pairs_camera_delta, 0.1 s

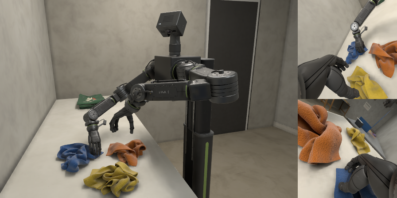R -284 292 1153, 1 97 24, 38 22 -90, 35, tips 12 16 105, 18 64 105, 3 65 106, -10 63 102, -23 65 92. L -108 133 884, 1 97 24, 92 8 -39, 61, tips 12 -3 105, 18 -77 105, 3 -76 105, -11 -77 103, -23 -78 91. Base. Camera 1372, -2 -97 -24

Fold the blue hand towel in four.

R: position x=+0 y=+3 z=+1 grip=+7 thumb thumb_x=+0 thumb_y=-5 thumb_z=+0 index index_x=+0 index_y=+2 index_z=+0 middle middle_x=+0 middle_y=+3 middle_z=+0 ring ring_x=+0 ring_y=+2 ring_z=+0 little little_x=+0 little_y=+2 little_z=+0 | L: position x=+0 y=+0 z=+0 grip=+1 thumb thumb_x=+0 thumb_y=+0 thumb_z=+0 index index_x=+0 index_y=+0 index_z=+0 middle middle_x=+0 middle_y=+0 middle_z=+0 ring ring_x=+0 ring_y=+0 ring_z=+0 little little_x=+0 little_y=+0 little_z=+0 | base forward=+0 left=+0 turn_left=+0.0
